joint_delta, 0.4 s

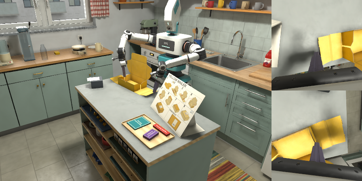R joints 105 32 -120 82 -68 77 71, 497 -210 73, -14 -1 -99, -48 -88 7, 0. L joints 98 49 -113 93 -71 62 38, 492 210 50, 0 -29 -96, 1 -96 29, 0. Torso joints 396. Base. Camera 1634 1331 808, -58 -70 -43, -77 64 0

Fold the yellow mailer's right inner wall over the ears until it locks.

R493498498496497493497500 L448496499477506443472500 T501 B500500500
